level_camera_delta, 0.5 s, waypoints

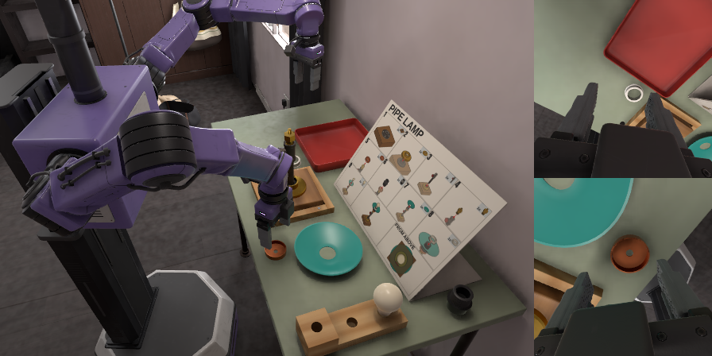R -15 719 637, 0 100 0, -54 0 -84, 78. L 97 553 1106, 0 100 0, 65 0 -76, 59. Base. Camera 1545, -3 65 76, 100 5 0

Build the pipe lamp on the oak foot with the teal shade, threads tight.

R497523487500481500500 L500500500 B500500500
